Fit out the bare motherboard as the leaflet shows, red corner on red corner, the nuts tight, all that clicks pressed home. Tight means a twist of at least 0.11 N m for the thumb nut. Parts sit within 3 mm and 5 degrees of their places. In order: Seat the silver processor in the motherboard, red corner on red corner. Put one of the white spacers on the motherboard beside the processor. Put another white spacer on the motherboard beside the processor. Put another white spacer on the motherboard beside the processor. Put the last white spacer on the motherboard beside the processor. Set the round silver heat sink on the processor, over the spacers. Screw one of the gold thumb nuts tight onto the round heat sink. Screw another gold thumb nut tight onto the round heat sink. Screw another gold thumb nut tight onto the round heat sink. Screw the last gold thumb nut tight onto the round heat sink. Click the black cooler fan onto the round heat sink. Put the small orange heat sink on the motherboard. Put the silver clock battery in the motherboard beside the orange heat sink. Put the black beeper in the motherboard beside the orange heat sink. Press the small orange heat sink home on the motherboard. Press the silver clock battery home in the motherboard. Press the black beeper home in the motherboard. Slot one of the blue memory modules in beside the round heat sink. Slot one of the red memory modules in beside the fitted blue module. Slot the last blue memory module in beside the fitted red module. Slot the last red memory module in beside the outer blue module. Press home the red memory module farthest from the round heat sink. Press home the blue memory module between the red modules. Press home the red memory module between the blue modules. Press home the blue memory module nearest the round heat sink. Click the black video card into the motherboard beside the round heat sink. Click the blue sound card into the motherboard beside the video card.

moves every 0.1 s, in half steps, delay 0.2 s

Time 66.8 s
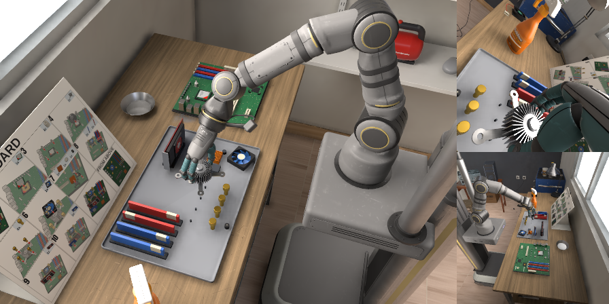C549 R490701413499600500430499428052t513507605i518571605m504571606e574617437

R497498701500570500500
R499498702500570500500
R498500703502570501500
R499500702502570501500
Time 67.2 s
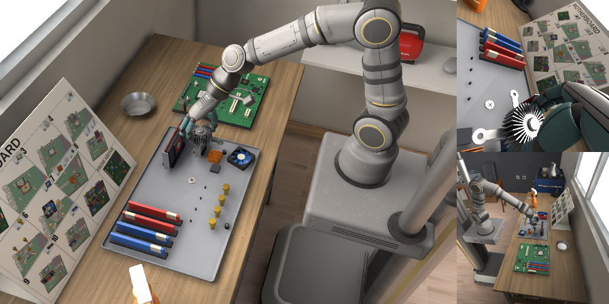C549 R489701444500600500409500458052t513507605i518571605m504571606e577616440

R497504696502568501500
R496512686500566500500
R497526673500560500500
R498544652503554499500
